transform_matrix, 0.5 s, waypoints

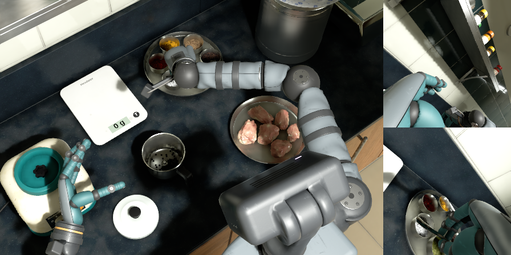R 613 -174 948, 5 -27 -96, 97 -23 11, 3, tips 15 38 124, 24 55 125, 7 55 125, -10 42 58, -22 41 52. L 424 161 1110, 8 -99 14, -97 -11 -23, 96, tips 15 12 123, 21 -106 124, 4 -106 125, -13 -107 122, -28 -104 102. Camera -75 298 2132, 39 -29 -87, -58 -81 1
right matrix: 0.247 0.968 0.051 0.613 0.937 -0.226 -0.266 -0.174 -0.246 0.114 -0.963 0.948; gripper: 0.003; thumb: 0.015 0.038 0.124; index: 0.024 0.055 0.125; middle: 0.007 0.055 0.125; ring: -0.010 0.042 0.058; little: -0.022 0.041 0.052
left matrix: -0.244 -0.966 0.079 0.424 0.115 -0.110 -0.987 0.161 0.963 -0.232 0.138 1.110; gripper: 0.096; thumb: 0.015 0.012 0.123; index: 0.021 -0.106 0.124; middle: 0.004 -0.106 0.125; ring: -0.013 -0.107 0.122; little: -0.028 -0.104 0.102

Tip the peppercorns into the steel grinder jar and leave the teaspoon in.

right matrix: -0.021 0.994 0.110 0.541 0.976 0.044 -0.215 -0.088 -0.218 0.103 -0.970 0.975; gripper: 0.000; thumb: 0.015 0.044 0.122; index: 0.024 0.052 0.125; middle: 0.006 0.052 0.123; ring: -0.011 0.042 0.057; little: -0.021 0.041 0.052
left matrix: -0.245 -0.966 0.080 0.424 0.114 -0.111 -0.987 0.161 0.963 -0.233 0.138 1.110
